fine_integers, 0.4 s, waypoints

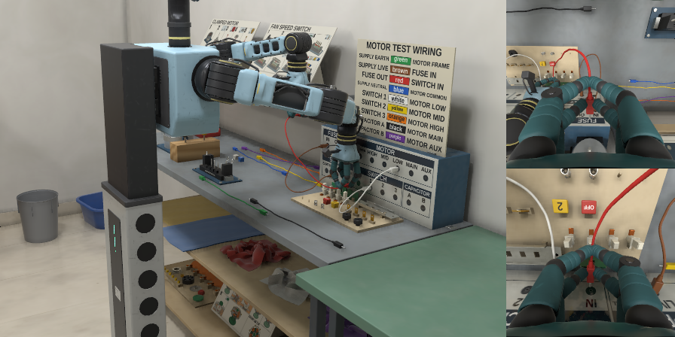R 546 -149 863, 0 0 -100, -4 100 0, 0, tips 18 -3 131, 19 7 132, -19 10 130, -19 -11 130. L 456 2 1077, 0 0 -100, -1 100 0, 0, tips 19 3 131, 19 -6 132, -19 -12 131, -19 10 131. Base. Camera -653 -1585 1437, 49 83 -27, 86 -51 1
54602,-14921,86261,651,-31385,-49,0,1834,-261,13124,1857,656,13177,-1857,1042,13025,-1857,-1095,13025,45648,188,107703,101,-31382,-23,0,1890,302,13106,1857,-631,13181,-1857,-1150,13094,-1857,978,13074,0,0,0

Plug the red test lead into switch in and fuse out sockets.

55871,-14746,86261,639,-31398,-50,0,1833,2460,11229,1857,-3261,10133,-1857,-2479,10462,-1857,2489,10547,45668,185,107712,101,-31379,-25,0,1880,-2303,11308,1857,3258,10083,-1857,2612,10331,-1857,-2762,10310,-1,-15,-2
